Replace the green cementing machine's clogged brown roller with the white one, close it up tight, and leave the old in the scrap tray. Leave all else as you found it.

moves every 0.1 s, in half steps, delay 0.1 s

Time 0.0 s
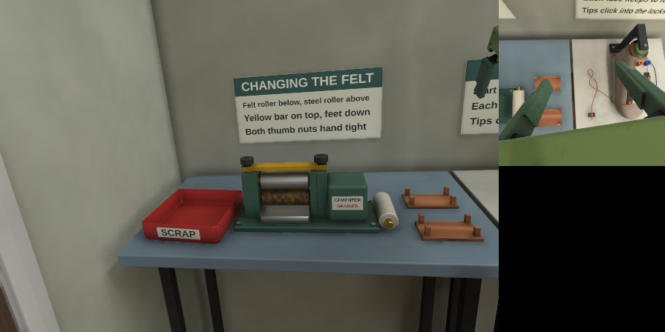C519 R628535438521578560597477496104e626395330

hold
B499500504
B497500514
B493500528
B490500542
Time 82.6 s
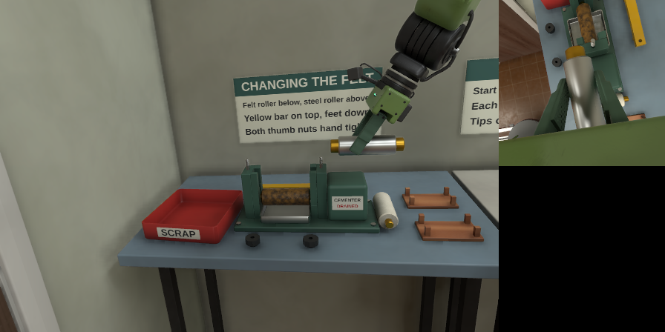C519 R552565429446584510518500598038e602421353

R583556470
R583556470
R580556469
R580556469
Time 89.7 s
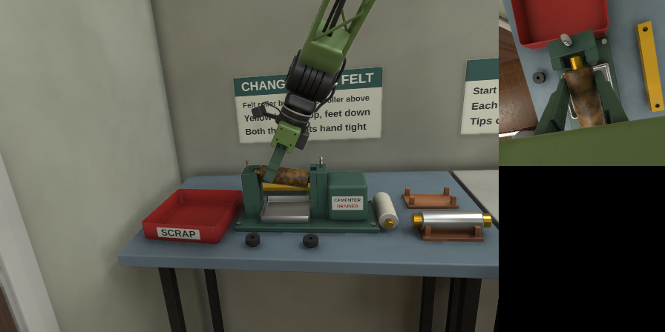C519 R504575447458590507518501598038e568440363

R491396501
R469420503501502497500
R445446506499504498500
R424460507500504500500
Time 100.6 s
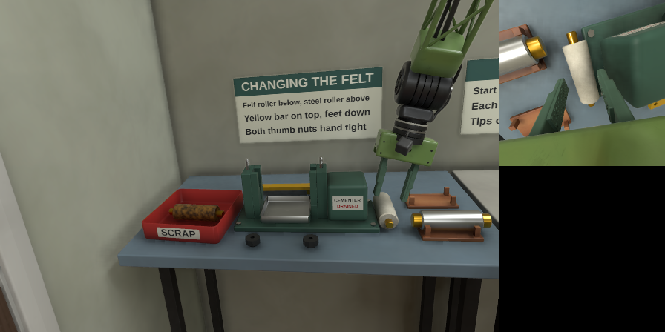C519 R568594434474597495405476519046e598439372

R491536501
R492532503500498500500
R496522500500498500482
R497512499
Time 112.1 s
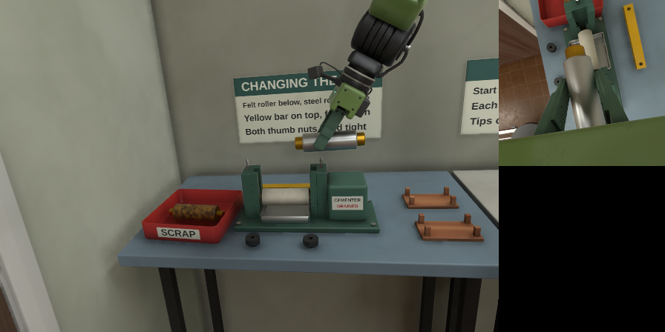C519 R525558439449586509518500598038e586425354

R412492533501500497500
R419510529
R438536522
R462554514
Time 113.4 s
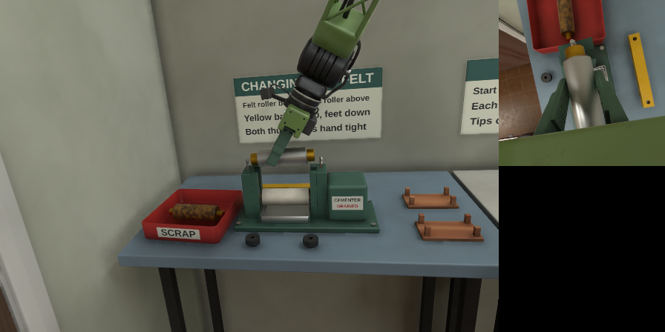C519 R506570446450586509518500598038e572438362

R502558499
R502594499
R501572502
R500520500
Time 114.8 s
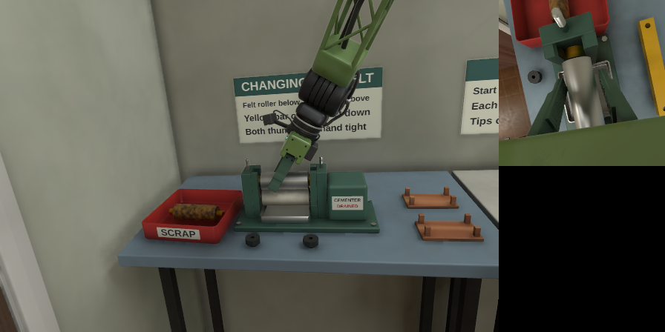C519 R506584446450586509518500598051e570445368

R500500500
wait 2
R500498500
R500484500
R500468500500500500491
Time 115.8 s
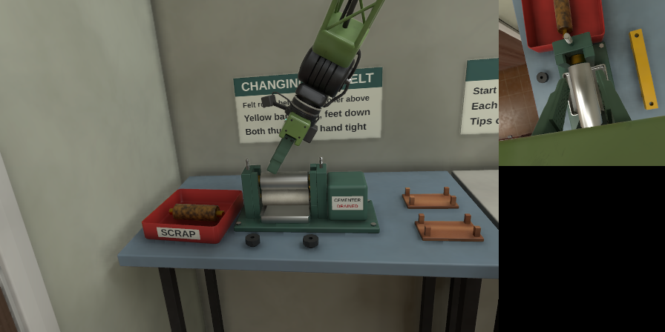C519 R506572449449585509518500598042e573440365

R503514581500500512500
R503534592503500512500
R504552594504500514500
R503560588502500515500
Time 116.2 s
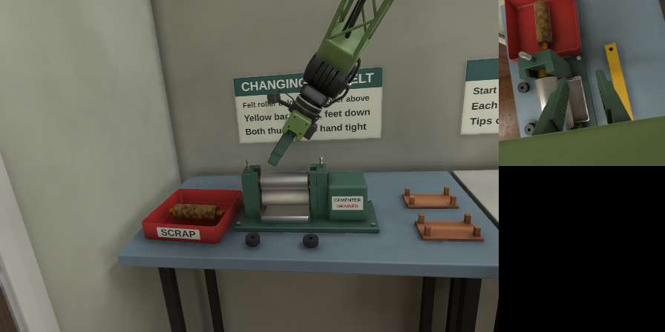C519 R507578468441580510517500598042e575454377

R503568576502500515500
R500574561503502512500
R502560537503502508500
R500540514503500505500
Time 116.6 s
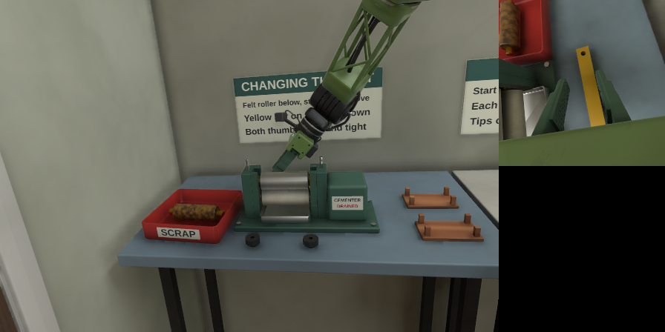C519 R507592481435575511518501598042e577471389

R499520503
hold
hold
hold
R500508500
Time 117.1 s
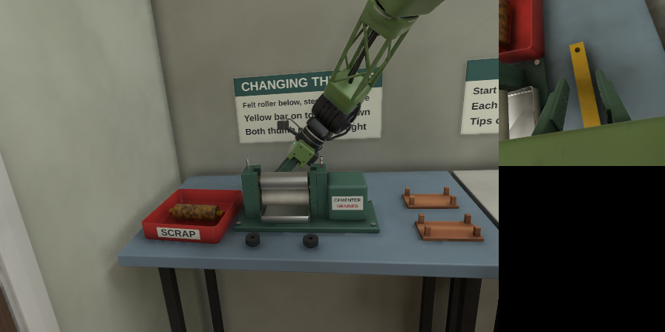C519 R507595481434574512518500598042e577473390

R500518500
R500528500
R500530500
R500526500
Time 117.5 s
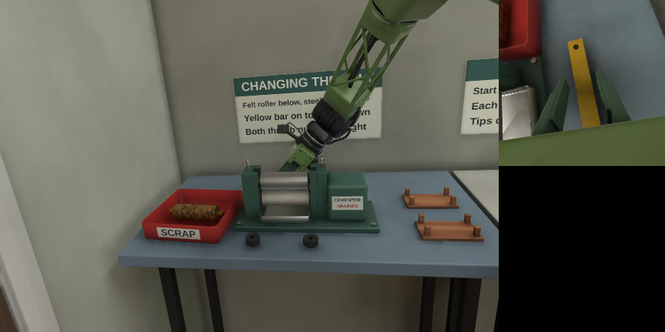C519 R507599481434574512518500598042e576476392

R500518500500500500470
R500508500
R501504502
hold
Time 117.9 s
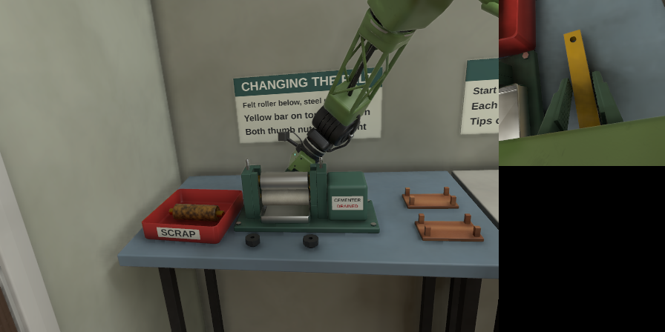C519 R507603481434574512518500598025e576477393

hold
hold
R500488500
R499472498
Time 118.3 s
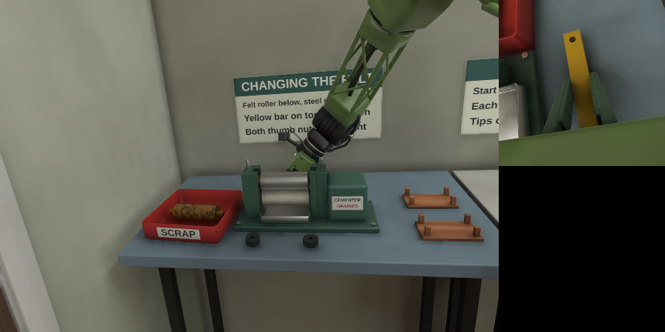C519 R508602481434574512518500598025e576477393

R499446487
R499426475
R501418460
R501420448
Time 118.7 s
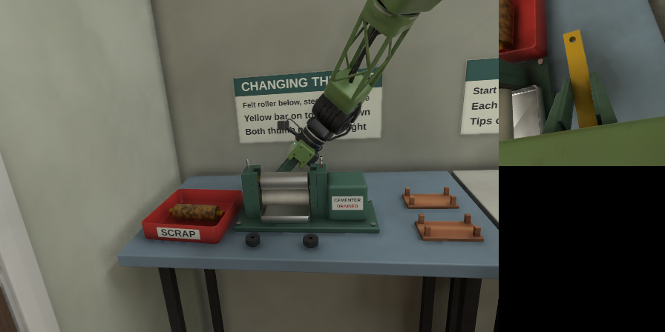C519 R507590478434574512518499598025e577465386

R498424440
R498426436
R498430433
R499434430
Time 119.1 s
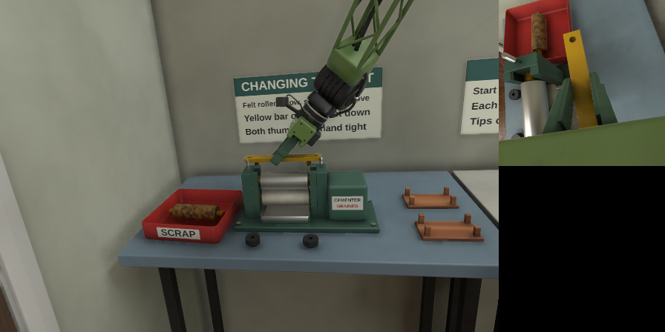C519 R507573464434574513518499598025e578448373

R499442430
R498454433
R498480447
R498506463
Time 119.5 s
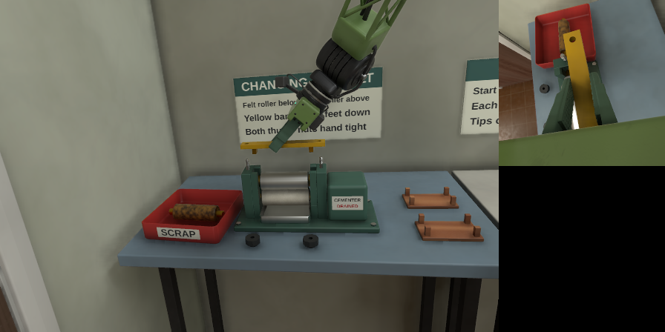C519 R506562450434574513518499598025e579436363

R498524482
R500526493
R500518500
R501504502
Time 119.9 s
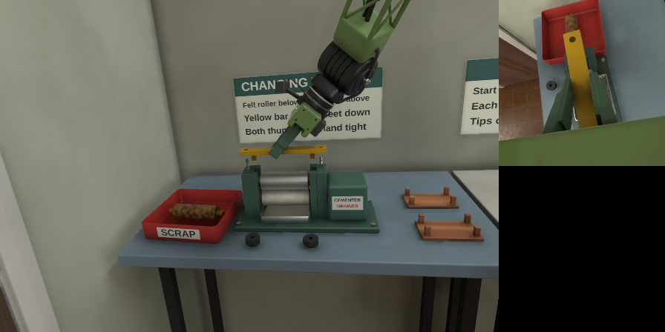C519 R506567446434574512518500598025e578437364

hold
hold
R500508500
R500518500
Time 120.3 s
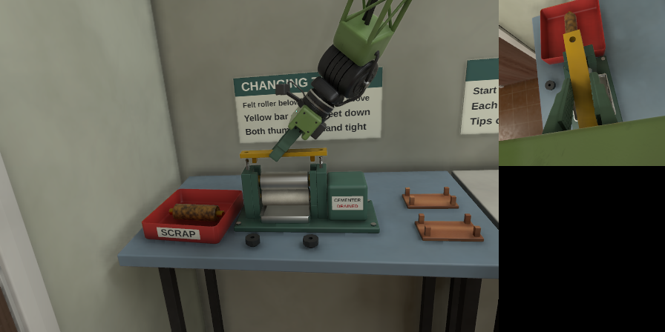C519 R506567446434574512518500598025e578437364

R500522500
R500520500
hold
R500504500
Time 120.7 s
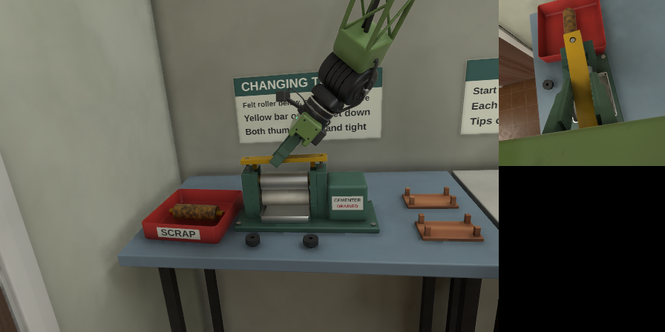C519 R506572446434574512518500598025e577439366

hold
hold
hold
R501500497
R501504497
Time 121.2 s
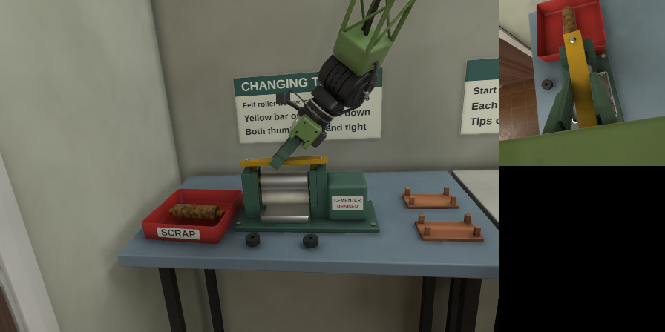C519 R506572446434574512518500598025e577439366

R499508498
R500510500
R500510500
R500510500
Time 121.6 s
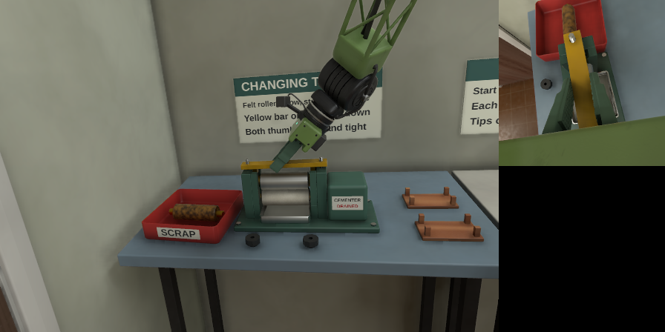C519 R506574446434574512518500598025e576441367

R500508500
hold
hold
R500502500499502498513
hold
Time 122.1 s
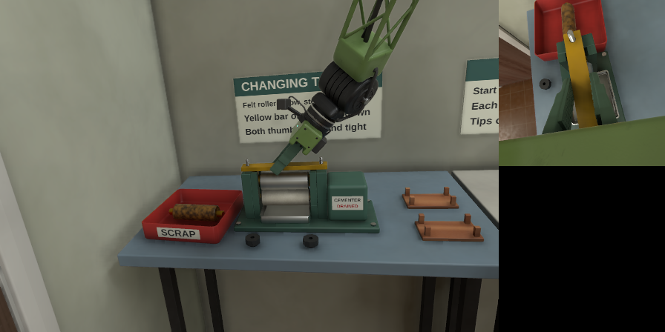C519 R506575446434574512518500598025e576441367

hold
hold
hold
hold
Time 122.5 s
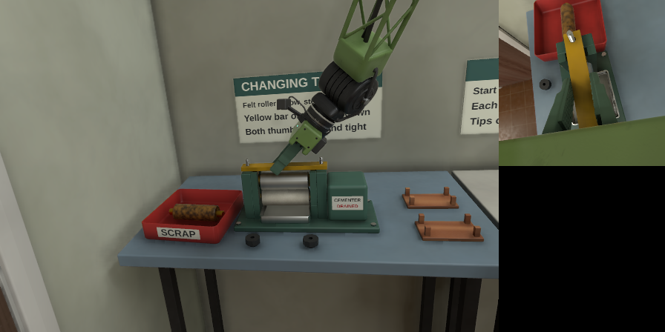C519 R506575446434574513519500598029e576441367

R499498498
hold
hold
hold
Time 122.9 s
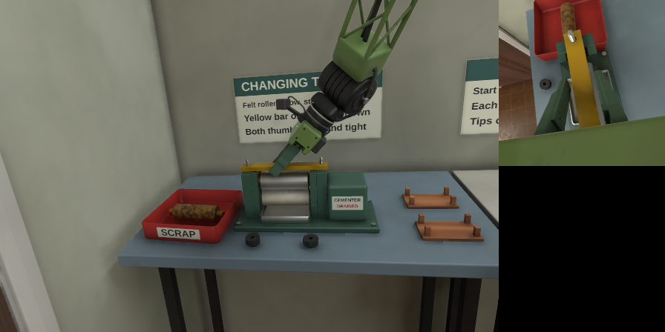C519 R506575446434574512519500598038e576441367

R500486500500498500506
R502470499503496498500
R506456491517478489500
R509456480531458481500
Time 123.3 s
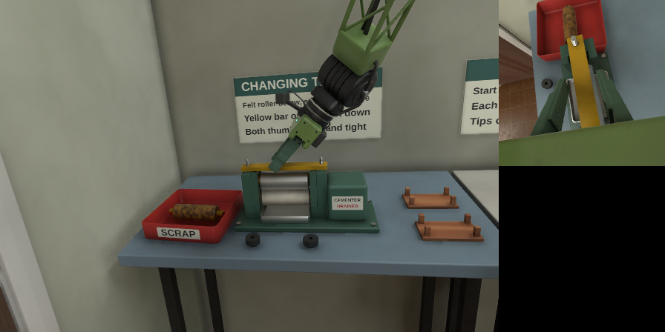C519 R507569445436576512511494599044e577437364

R513478468538446474500
R518502461539440471500
R520520460537438472500
R521526461535436473500
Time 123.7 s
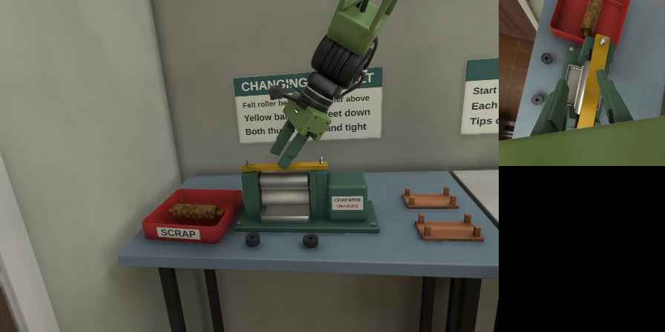C519 R510568437448585509465469588044e576432357

R518530461532434473500
R516534462530434472500
R518534465526432474500
R519536467524432474500
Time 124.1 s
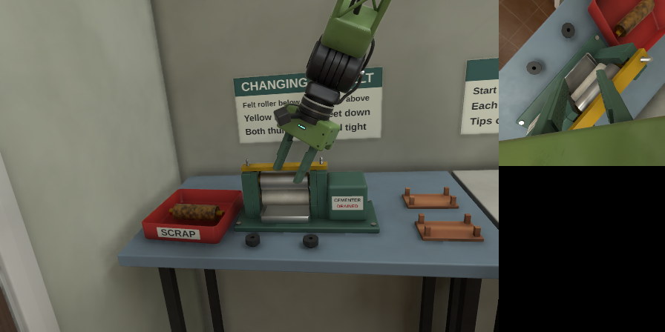C519 R514575429462592507421464550044e572431355

R518536465522430475500
R516534464517428475500
R518536468515430474500
R516538469513428475500
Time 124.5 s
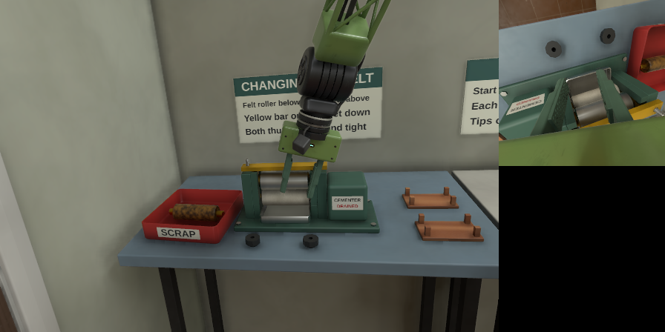C519 R518583421477597504403477496044e567432354

R516536469510426478500
R517536471507428477500
R516540473505428478500
R513542475502432480500
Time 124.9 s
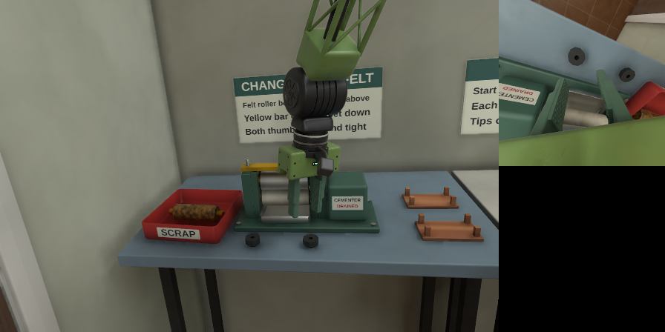C519 R521591415493600501418495443044e561436354

R511540484499452487500
R505532490499472491500
R504518495500488496500
hold
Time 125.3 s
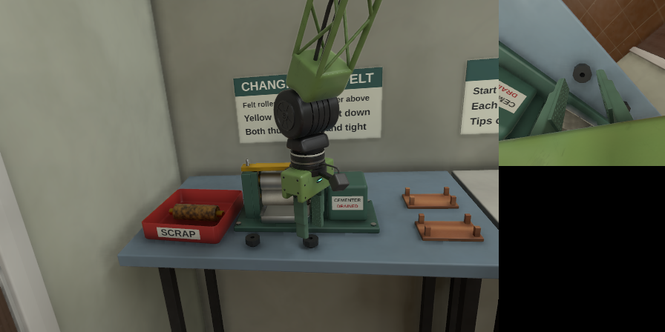C519 R523598412500600500435500424044e557440356

R500500500
hold
hold
hold
R500514500
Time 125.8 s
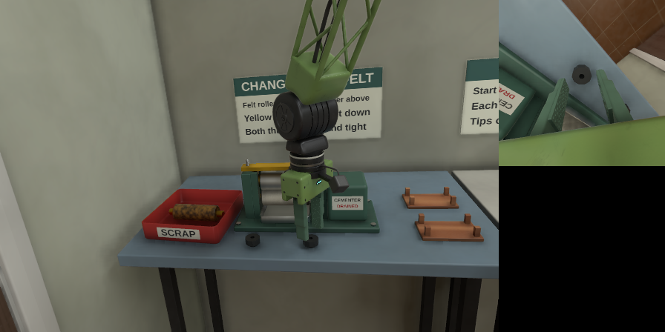C519 R523598412500600500435500424044e557440356

R500528500
R500532500
R499524498500500500471
R499516498
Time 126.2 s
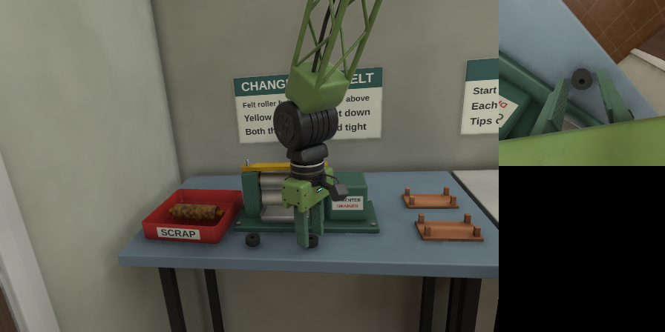C519 R523603412500600500434500424044e555443359

R500508500
hold
hold
hold
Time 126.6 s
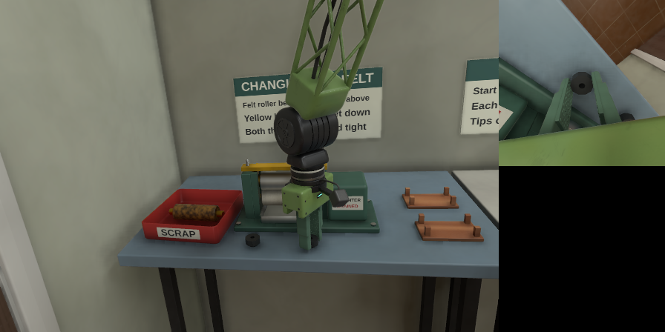C519 R523605412500600500434500424030e555444359

hold
hold
R500486500500498500500
R500468500500492500500
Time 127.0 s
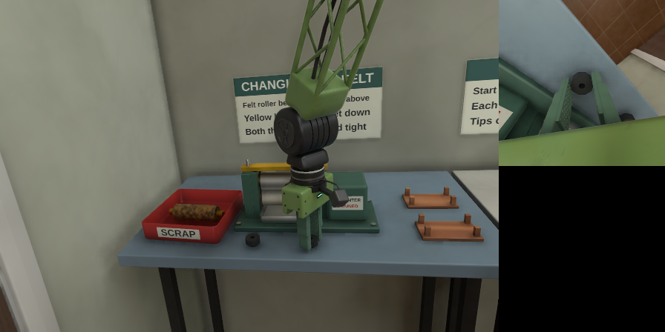C519 R523604412500600500435500424029e555443359

R502452503500468500500
R504446510500442500500
R505444516500430500500
R506446517500428500500
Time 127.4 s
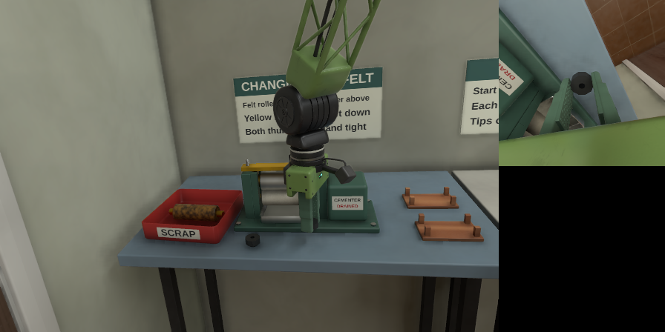C519 R523592414500600500467500406029e559437354

R507450522500428500500
R510452524500426500500
R511454526500426500500
R511454529500426500500
